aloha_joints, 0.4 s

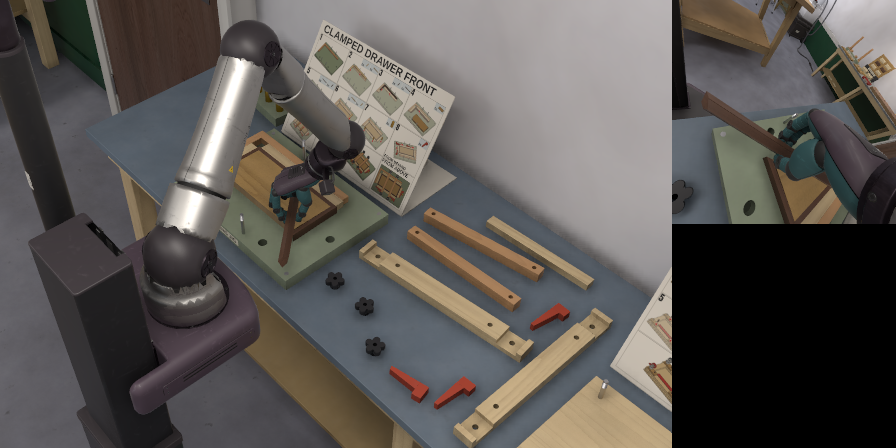R joints -25 53 -16 96 -130 -66 25, 424 179 109, 0 0 -100, -69 73 0, 9, tips 15 34 123, 23 58 124, 6 58 124, -10 43 56, -22 41 51. Torso joints 829. Base. Camera -388 -896 1440, 46 53 -71, 75 -66 0
[-0.442, 0.926, -0.284, 1.670, -2.275, -1.151, 0.434, 0.09, 0.015, 0.034, 0.123, 0.023, 0.058, 0.124, 0.006, 0.058, 0.124, -0.010, 0.043, 0.056, -0.022, 0.041, 0.051, 0.829, 0.000, 0.000, 0.000]

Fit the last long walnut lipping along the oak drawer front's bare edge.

[-0.643, 1.031, -0.230, 1.434, -2.519, -1.304, 0.349, 0.00, 0.016, 0.041, 0.122, 0.023, 0.055, 0.123, 0.006, 0.056, 0.124, -0.010, 0.043, 0.056, -0.021, 0.041, 0.052, 0.829, 0.000, 0.000, 0.000]
